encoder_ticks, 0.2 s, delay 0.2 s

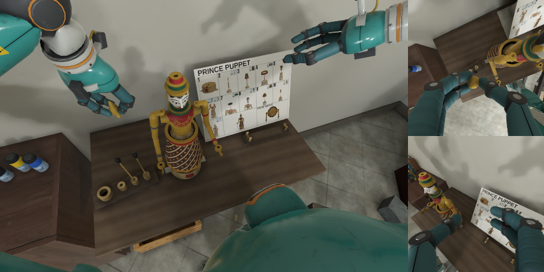R joints 86 82 -35 127 -85 62 -63, 443 -111 465, 55 59 -59, 74 -68 1, 48, tips 0 -33 146, 12 32 147, -12 32 146. L joints 99 92 -56 117 -73 96 -55, 407 298 388, 23 -3 -97, -30 -95 -4, 9, tips 0 12 145, 12 -15 146, -12 -14 146. Torso joints 471. Base. Camera 87 169 709, 55 -13 -82, -18 -98 3
3027,2980,1653,3496,1081,2749,1337,48,0,-33,146,12,32,147,-12,32,146,3179,3097,1406,3384,1222,3140,1417,9,0,12,145,12,-15,146,-12,-14,146,471,0,0,2048

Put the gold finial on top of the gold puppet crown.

3033,2983,1657,3497,1085,2752,1338,48,0,-33,146,12,32,147,-12,32,146,3325,2932,1399,3269,1250,3249,1498,0,0,5,142,12,-8,143,-12,-8,143,469,0,0,2048
